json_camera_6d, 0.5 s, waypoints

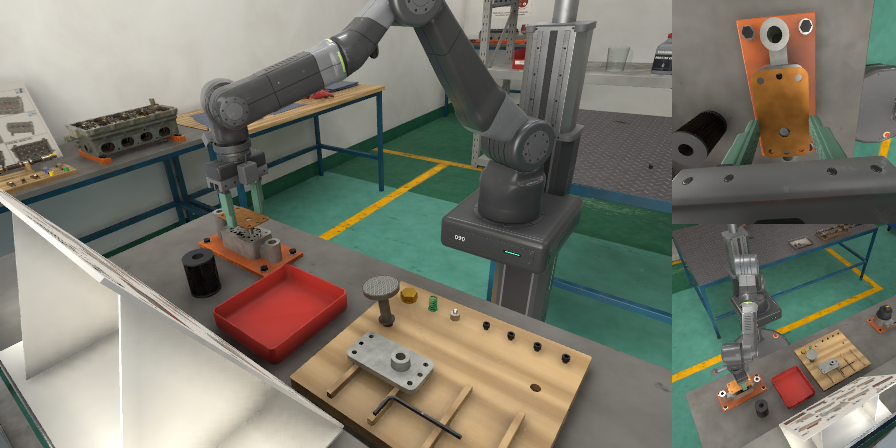R -182 -19 874, 8 89 45, 66 -38 65, 57. Base. Camera 465, -7 -88 -46
{"arm": {"position": [-0.182, -0.019, 0.874], "rotation": [-0.749, -0.249, 0.615, 0.659, -0.384, 0.647], "gripper": 0.057}, "base": [0.000, 0.000, 0.000]}

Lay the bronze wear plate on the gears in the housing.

{"arm": {"position": [-0.182, -0.008, 0.879], "rotation": [-0.749, -0.249, 0.614, 0.658, -0.385, 0.647], "gripper": 0.049}, "base": [0.000, 0.000, 0.000]}
